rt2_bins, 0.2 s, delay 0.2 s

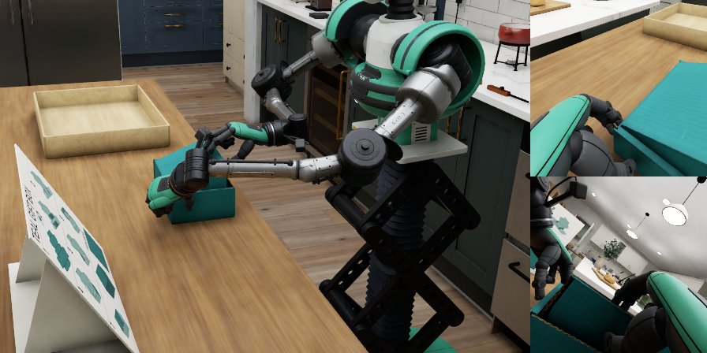R 485 -2 962, 74 0 -68, 68 1 74, 33, tips 15 23 124, 24 71 125, 6 71 126, -10 40 65, -21 40 58. L 602 95 899, -34 -49 -80, -85 53 4, 42, tips 15 -18 124, 24 -75 125, 6 -75 125, -10 -40 67, -21 -40 59. Base. Camera 844 1466 1552, -29 -88 -39, -95 30 2

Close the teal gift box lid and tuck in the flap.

0 126 128 128 128 139 128 144 128 124 128 128 132 128 128 133 128 128 128 128 128 128 128 128 128 128 128 128 128 144 128 128 128 128 128 128 128 128 128 128 128 128 128 128 128 128 128 128
